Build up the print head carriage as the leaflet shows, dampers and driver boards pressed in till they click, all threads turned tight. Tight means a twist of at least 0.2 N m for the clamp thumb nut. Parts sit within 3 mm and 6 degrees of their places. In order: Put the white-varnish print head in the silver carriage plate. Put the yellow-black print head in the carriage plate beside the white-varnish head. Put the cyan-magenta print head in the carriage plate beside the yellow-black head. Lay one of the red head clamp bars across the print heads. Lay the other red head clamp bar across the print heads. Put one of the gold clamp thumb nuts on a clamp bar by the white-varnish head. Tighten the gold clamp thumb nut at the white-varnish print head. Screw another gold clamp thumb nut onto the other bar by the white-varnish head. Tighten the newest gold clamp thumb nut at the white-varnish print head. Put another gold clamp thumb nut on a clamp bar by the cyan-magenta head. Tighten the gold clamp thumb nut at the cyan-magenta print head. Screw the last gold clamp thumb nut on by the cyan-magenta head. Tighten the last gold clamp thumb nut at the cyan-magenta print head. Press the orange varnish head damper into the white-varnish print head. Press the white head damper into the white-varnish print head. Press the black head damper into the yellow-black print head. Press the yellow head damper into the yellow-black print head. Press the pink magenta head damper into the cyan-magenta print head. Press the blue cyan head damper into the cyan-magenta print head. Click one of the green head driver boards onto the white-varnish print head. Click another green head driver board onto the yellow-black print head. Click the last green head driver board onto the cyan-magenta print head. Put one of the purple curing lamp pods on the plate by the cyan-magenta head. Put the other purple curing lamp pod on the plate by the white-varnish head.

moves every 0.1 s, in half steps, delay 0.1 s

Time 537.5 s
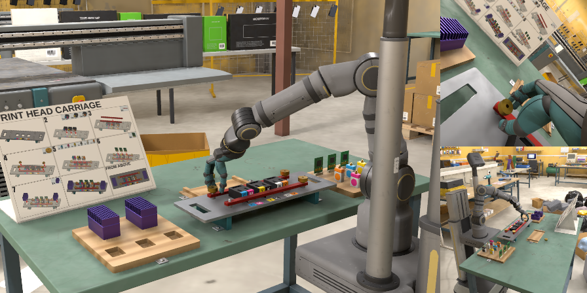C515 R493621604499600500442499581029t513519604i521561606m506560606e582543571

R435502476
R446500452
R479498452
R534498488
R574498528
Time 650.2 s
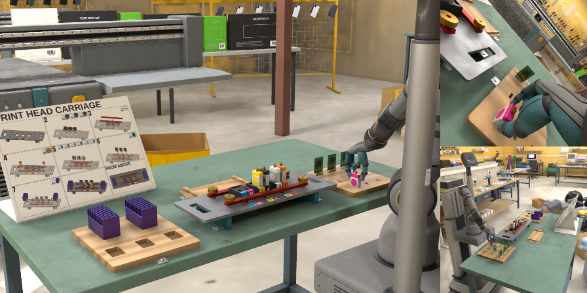C515 R593628645500600500442500582020t513516604i513561606m505536562e614543557

Rt500504500i500494500
Rt500504499i500495499
Rt501514497i502485496m500500498
Rt502523493i503477491m500500497
Rt503526491i504474489
R500492500t503527490i505473489m500500497
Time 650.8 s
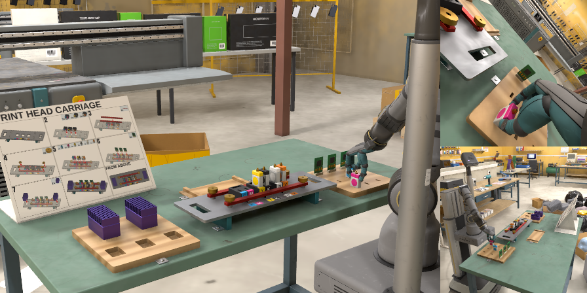C515 R593628645500600500442500582014t513520604i513557605m505536560e613543558

R497478500
R492456497t502527490m500500497
R483438492
R460424480
R434418468m500500498
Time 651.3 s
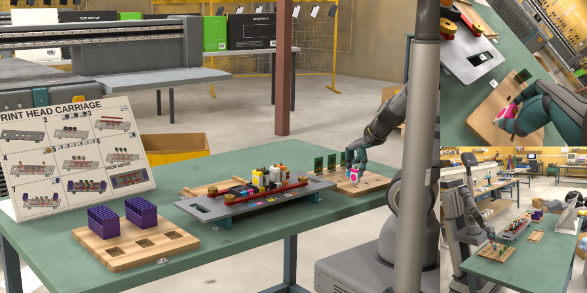C515 R592623645500600500442500582014t513520604i512557605m505536556e615543554

R410424457
R393434449501500498500
R383446442m500501498
R377454440
R376458439
